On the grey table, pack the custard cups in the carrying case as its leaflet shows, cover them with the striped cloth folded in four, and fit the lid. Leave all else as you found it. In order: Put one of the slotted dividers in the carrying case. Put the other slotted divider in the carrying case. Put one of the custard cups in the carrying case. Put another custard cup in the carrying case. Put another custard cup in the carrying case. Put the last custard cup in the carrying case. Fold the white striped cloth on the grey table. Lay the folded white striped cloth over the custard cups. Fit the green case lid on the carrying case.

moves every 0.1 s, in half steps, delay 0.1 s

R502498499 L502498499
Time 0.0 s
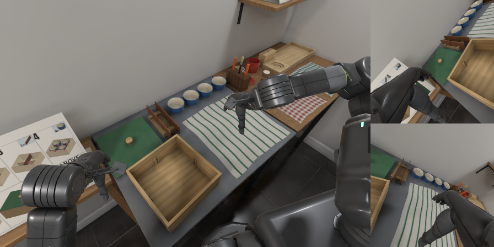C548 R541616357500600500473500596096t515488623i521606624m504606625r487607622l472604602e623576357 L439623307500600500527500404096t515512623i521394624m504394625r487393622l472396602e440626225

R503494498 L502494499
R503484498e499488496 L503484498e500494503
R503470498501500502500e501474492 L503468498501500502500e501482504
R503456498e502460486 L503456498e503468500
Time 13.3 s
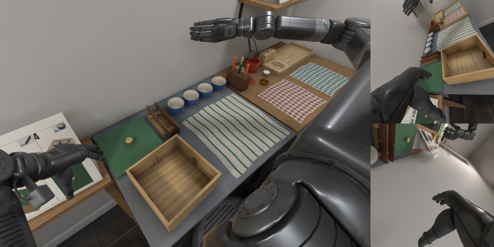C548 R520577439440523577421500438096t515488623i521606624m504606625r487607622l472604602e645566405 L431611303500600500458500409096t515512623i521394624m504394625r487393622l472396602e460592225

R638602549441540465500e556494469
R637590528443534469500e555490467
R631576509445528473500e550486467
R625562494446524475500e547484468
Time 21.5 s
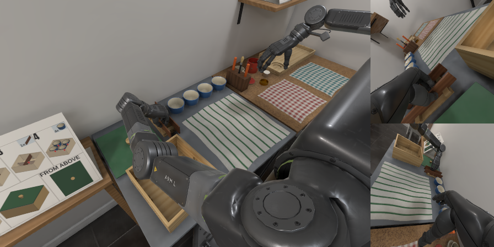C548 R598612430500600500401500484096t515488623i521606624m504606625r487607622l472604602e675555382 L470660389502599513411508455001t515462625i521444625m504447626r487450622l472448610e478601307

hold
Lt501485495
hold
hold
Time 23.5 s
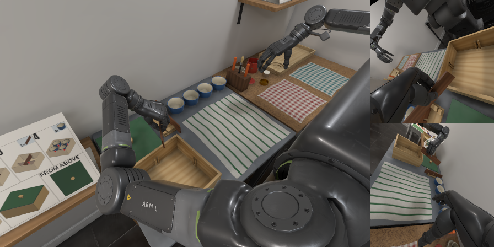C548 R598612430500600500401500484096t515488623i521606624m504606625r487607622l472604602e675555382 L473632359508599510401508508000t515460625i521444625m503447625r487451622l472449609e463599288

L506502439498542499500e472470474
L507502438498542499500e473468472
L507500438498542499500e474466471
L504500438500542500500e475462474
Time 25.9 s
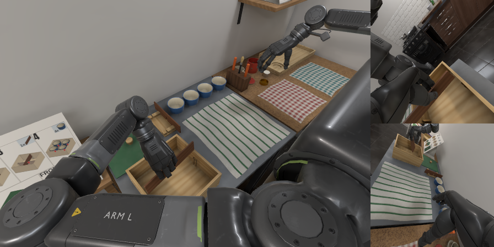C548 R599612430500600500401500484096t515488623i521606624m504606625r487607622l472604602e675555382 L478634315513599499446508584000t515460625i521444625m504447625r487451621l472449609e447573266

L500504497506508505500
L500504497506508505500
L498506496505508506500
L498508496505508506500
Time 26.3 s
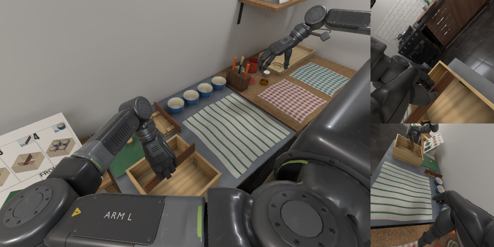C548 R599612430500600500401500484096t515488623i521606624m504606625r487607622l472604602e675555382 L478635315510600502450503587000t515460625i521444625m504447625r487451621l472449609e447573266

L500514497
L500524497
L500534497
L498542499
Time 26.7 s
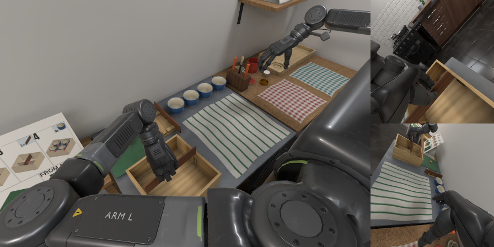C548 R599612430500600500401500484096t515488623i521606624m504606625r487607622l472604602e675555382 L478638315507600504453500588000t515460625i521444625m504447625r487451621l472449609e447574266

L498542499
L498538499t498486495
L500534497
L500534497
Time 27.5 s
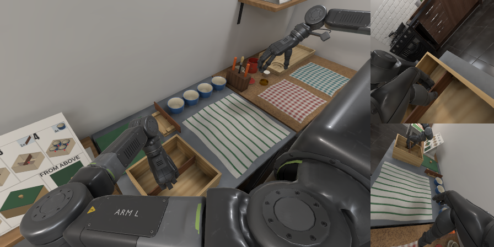C548 R599612429500600500401500484096t515488623i521606624m504606625r487607622l472604602e675555382 L478655315507600503453500588000t515460625i521443625m504447625r487451621l472449609e449582268

L498522499
hold
hold
Lt498489496i500506498m500503499r501502499
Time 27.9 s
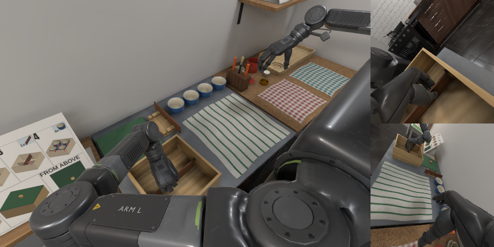C548 R599612430500600500401500484096t515488623i521606624m504606625r487607622l472604602e675555382 L478660315507600504453500588000t515460625i521443625m504447625r487451621l472449609e450583269

Lt499496499i500502500m500501500r500501500
Lt500501500i500499500m500499500r500499500l500499500
Lt500501500i500499500m500499500r500499500l500498500
Lt500502500i500498500m500498500r500498500l500497500
Lt500502500i500498500m500497500r500497500l500497500
Lt500507500i500494500m500493500r500492500l500495500
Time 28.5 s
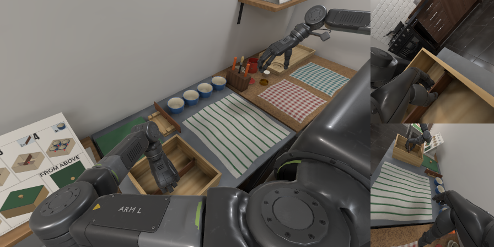C548 R599612429500600500401500484096t515488623i521606624m504606625r487607622l472604602e675555382 L478660315507600504453500588005t515463625i521441626m504445626r487449622l472447609e450583269

Lt500510500i500490500m500489500r500487500l500488500
Li500492500
Li500497500r500490500
Li500501500r500495500l501494500
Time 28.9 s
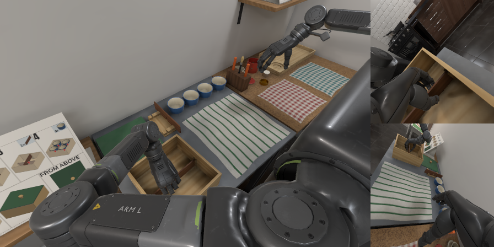C548 R599612430500600500401500484096t515488623i521606624m504606625r487607622l472604602e675555382 L478660315507600504453500588023t515472625i521432626m504435626r487437621l472436609e450583269

hold
L500496497
L500480497
L498460499
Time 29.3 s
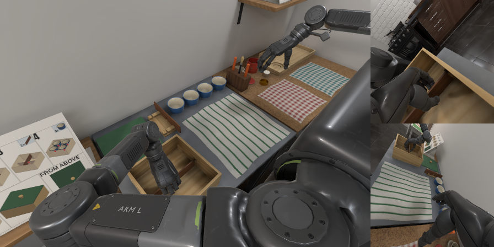C548 R599612430500600500401500484096t515488623i521606624m504606625r487607622l472604602e675555382 L478660315507600504453500588024t515473625i521434626m504434626r487433622l473431609e450583269

L499436502
L501422506501498498500
L502424521501494498500
L501438538500486497500
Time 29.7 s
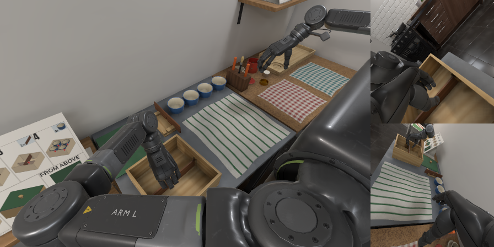C548 R599612429500600500401500484096t515488623i521606624m504606625r487607622l472604602e675555382 L478645317507600505452500587024t515473625i521434626m504434626r487433622l473431609e448578268

L501458556498476499500
L502474567498468499500e506492545
L503486570498462499500e507496543
L502492564498460499500e508498536
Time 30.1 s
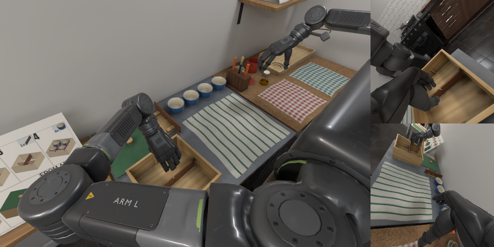C548 R599612430500600500401500484096t515488623i521606624m504606625r487607622l472604602e675555382 L479639328507600505437501578024t515473625i521434626m504434626r487433622l473431609e449576274

L503492560500460497500
L502492557500462497500
L503494555500462497500
L502494554498462499500
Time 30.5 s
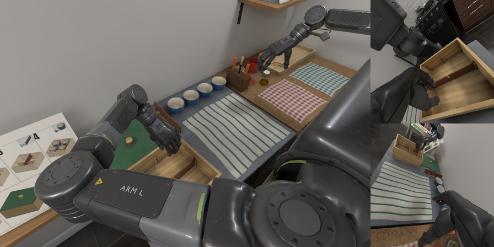C548 R598612430500600500401500484096t515488623i521606624m504606625r487607622l472604602e675555382 L479638341508600505418503558024t515473625i521434626m504434626r487433622l473431609e450576281

L503492552498460499500
L501494551498460499500
L501494551500462497500
L501494551500462497500
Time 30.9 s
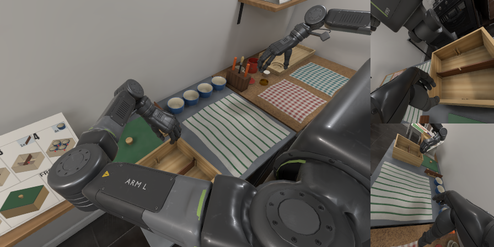C548 R598612430500600500401500484096t515488623i521606624m504606625r487607622l472604602e675555382 L480637352507600505406505533024t515473625i521434626m504434626r487433622l473431609e452578285

L503492552500462497500
L503492552498460499500e507496518
L503492552498460499500e507496518
L503492552498462499500e508496519
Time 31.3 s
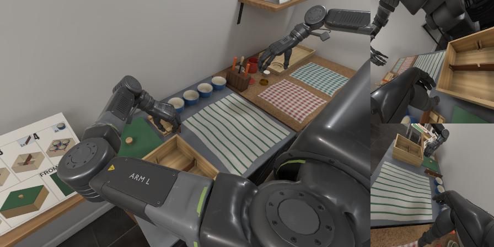C548 R598612430500600500401500484096t515488623i521606624m504606625r487607622l472604602e675555382 L481636364507600506400507503024t515473625i521434626m504434626r487433622l473431609e454578291

L503492555500462497500e510498520
L504494558501462498500
L503496562500460500500
L503498565498462499500
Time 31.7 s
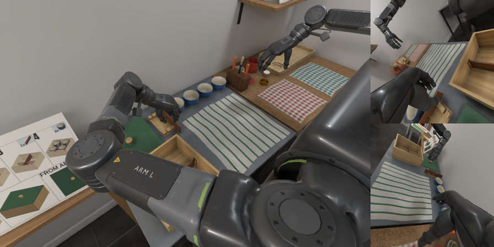C548 R598612430500600500401500484096t515488623i521606624m504606625r487607622l472604602e675555382 L481635375507600507403508479024t515473625i521434626m504434626r487433622l473431609e456578294

L503508565498464499500
L503524562498468499500
L503546552500480500500
L503562540
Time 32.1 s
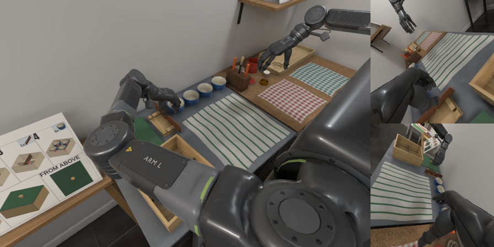C548 R598612430500600500401500484096t515488623i521606624m504606625r487607622l472604602e675555382 L482638389506600506411508456024t515473625i521434626m504434626r487433622l473431609e461579301

L502560521503498500500
L501546508
L500526500
L500508497
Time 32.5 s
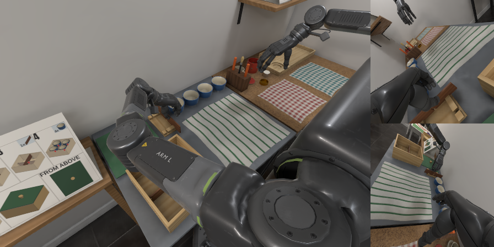C548 R598612430500600500401500484096t515488623i521606624m504606625r487607622l472604602e675555382 L482649393507600507411509454024t515473625i521434626m504434626r487433622l473431609e468585308

hold
hold
hold
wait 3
L500508497500498500500
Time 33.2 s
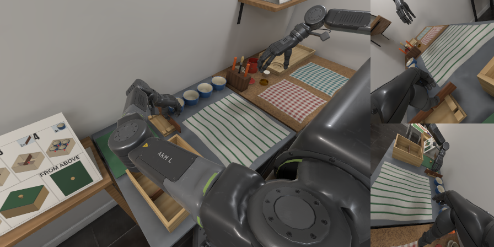C548 R598612430500600500401500484096t515488623i521606624m504606625r487607622l472604602e675555382 L482650393506600507411509455024t515473625i521434626m504434626r487433622l473431609e469586308

L501520498
L501534498498496499500e514510511
L503538500498494499500
L500536500498494499500
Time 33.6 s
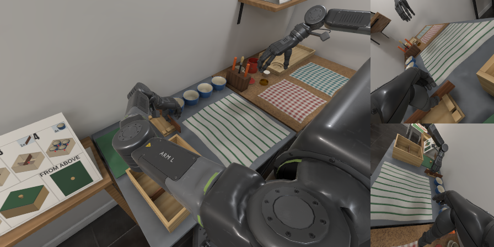C548 R598612430500600500401500484096t515488623i521606624m504606625r487607622l472604602e675555382 L483655393507600507412509453024t515473625i521434626m504434626r487433622l473431609e470587309

L501528498
L500514497
L500504497
hold
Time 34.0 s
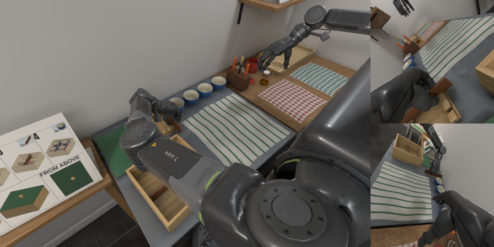C548 R598612430500600500401500484096t515488623i521606624m504606625r487607622l472604602e675555382 L483660394507600506413509451024t515473625i521434626m504434626r487433622l473431609e473590311

hold
Lt500495500i500503500m500504500r500503500l500503500
Lt500493500i500506500m500506500r500505500l500505500
Ll500505500
Lt500494500i500506500m500506500r500505500l500505500
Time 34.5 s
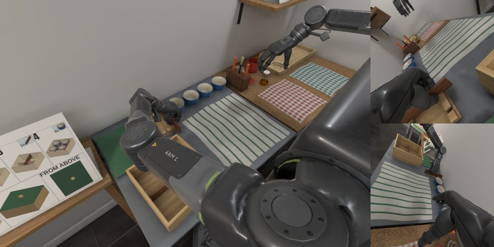C548 R598612430500600500401500484096t515488623i521606624m504606625r487607622l472604602e675555382 L483660394507600506413509451015t515468625i521437626m504438626r487437622l473435610e473590311

Lt500494500i500506500m500506500r500505500l500506500
Lt500494500i500506500m500506500r500505500l500506500
Lt500494500i500506500m500506500r500505500l500506500
Lt500498499i500503499m500501499r500506500l500507500
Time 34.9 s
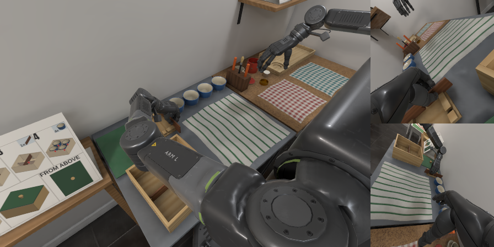C548 R598612430500600500401500484096t515488623i521606624m504606625r487607622l472604602e675555382 L483660394507600506413509451003t515462625i521443626m504445626r487442622l473441610e473590311

Lt500493497i500504498m500501499r500507500
Lt501487495i499506497m500502498
Lt501484494i499508497m500503498
Lt501486495r501503499
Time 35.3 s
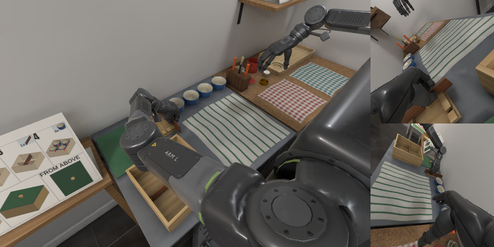C548 R598612430500600500401500484096t515488623i521606624m504606625r487607622l472604602e675555382 L483660394507600506413509451001t515461624i521444626m504446625r487448622l472447610e473590311

Lt501486495i500509497m501503499l500501500
hold
hold
L500478497
L500456497
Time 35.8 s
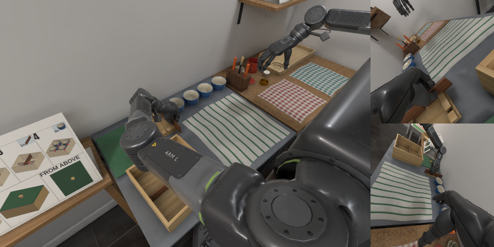C548 R598612430500600500401500484096t515488623i521606624m504606625r487607622l472604602e675555382 L483660394507600506413509451000t516460624i521444626m504446625r488449622l472448610e473590311

L498428499
L500408497
L502400491e460448480
L502404481500498497500
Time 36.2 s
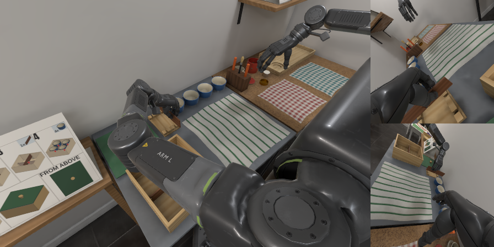C548 R598612430500600500401500484096t515488623i521606624m504606625r487607622l472604602e675555382 L483647394507600506413509451000t516460624i521444626m504446625r488449622l472448610e468585308

L505424456
L510448430
L514474405500498500500
L518492390e450490397
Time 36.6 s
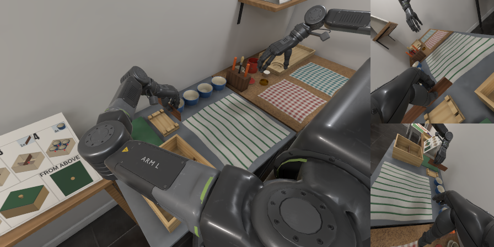C548 R598612430500600500401500484096t515488623i521606624m504606625r487607622l472604602e675555382 L484632386507600506414509450000t516460624i521444626m504446625r488449622l472448610e458577297

L519502382e457488395
L521502383500498500500
L521502383
L521504383498498499500
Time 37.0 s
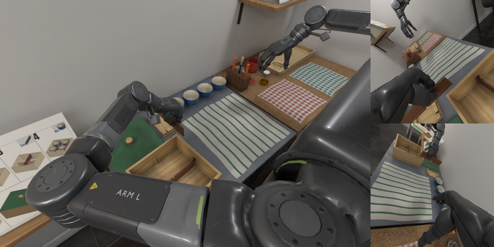C548 R598612429500600500401500484096t515488623i521606624m504606625r487607622l472604602e675555382 L488632361506600507415509448000t516460624i521444626m504446625r488449622l472448610e447575270

L518502383
L518502383500498500500e496484392
L518502383e504480392
L517504385500498500500
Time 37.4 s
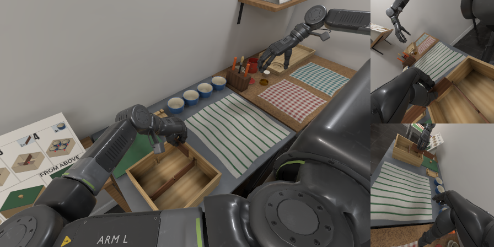C548 R598612430500600500401500484096t515488623i521606624m504606625r487607622l472604602e675555382 L491632340506600506416509447000t516460624i521444626m504446625r488449622l472448610e446573253

L517504388498498499500
L517504398
L513502420
L508500446
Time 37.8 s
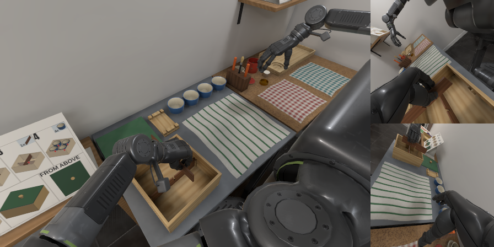C548 R599612429500600500401500484096t515488623i521606624m504606625r487607622l472604602e675555382 L495633318506600507417509446000t516460624i521444626m504446625r488449622l472448610e450570232

L502500474
L499500492
Lt501487495r500503498
hold
